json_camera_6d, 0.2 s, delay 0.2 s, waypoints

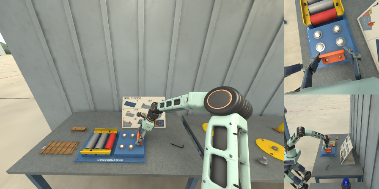R -28 313 704, -45 81 38, 2 -41 91, 89. Base. Camera 663, 0 -91 -41
{"arm": {"position": [-0.028, 0.313, 0.704], "rotation": [-0.895, -0.412, -0.170, 0.017, -0.412, 0.911], "gripper": 0.089}, "base": [0.000, 0.000, 0.000]}

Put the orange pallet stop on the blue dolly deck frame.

{"arm": {"position": [-0.028, 0.325, 0.710], "rotation": [-0.900, -0.401, -0.171, 0.010, -0.412, 0.911], "gripper": 0.080}, "base": [0.000, 0.000, 0.000]}
